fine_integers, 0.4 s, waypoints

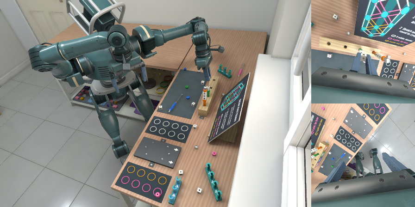R 416 -17 1100, 0 0 -100, 0 -100 0, 110. L 403 384 933, 26 7 -96, 61 -78 11, 16. Base. Camera 1105 -186 1638, -68 25 -69, 46 88 -13
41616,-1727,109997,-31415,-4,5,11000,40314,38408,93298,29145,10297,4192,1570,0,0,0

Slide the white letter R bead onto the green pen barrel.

41606,-1733,109997,-31417,-7,10,11000,40335,38307,93042,29351,10334,3893,0,-2,-13,0
